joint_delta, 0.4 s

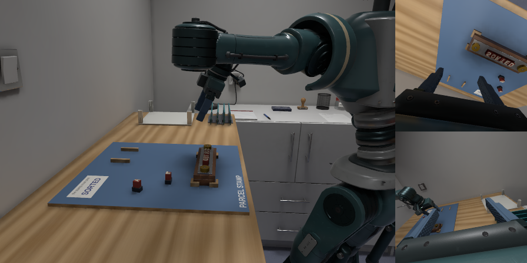R joints 26 18 -20 139 -126 63 1, 400 -2 318, 49 87 -7, 87 -49 -4, 110. L joints 22 93 -22 144 -112 92 -62, 321 374 159, 28 30 -91, -89 44 -13, 81. Torso joints 456. Base. Camera -451 830 363, 83 -48 -29, -50 -87 1

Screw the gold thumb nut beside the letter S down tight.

done
